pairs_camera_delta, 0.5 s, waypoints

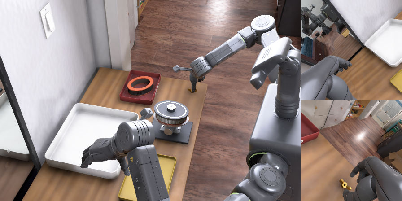R 202 -69 1698, 1 73 69, 5 -69 73, 21, tips 15 22 124, 15 73 126, 6 43 74, -10 40 66, -22 39 60. L -121 186 1030, 2 73 68, 91 27 -31, 96, tips 15 12 123, 21 -106 124, 4 -106 125, -13 -107 122, -28 -104 102. Base. Camera 1153, -1 -73 -68

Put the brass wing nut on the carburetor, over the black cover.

R: position x=+0 y=+17 z=+15 rotation rx=-0.1 ry=-1.5 rz=-1.6 grip=-12 thumb thumb_x=+0 thumb_y=+8 thumb_z=+0 index index_x=+0 index_y=-10 index_z=+0 middle middle_x=+0 middle_y=+0 middle_z=+0 ring ring_x=+0 ring_y=-1 ring_z=+0 little little_x=+1 little_y=-1 little_z=+0 | L: position x=+0 y=+0 z=+0 rotation rx=+0.0 ry=-0.1 rz=+0.1 | base forward=-1 left=+0 turn_left=+0.0
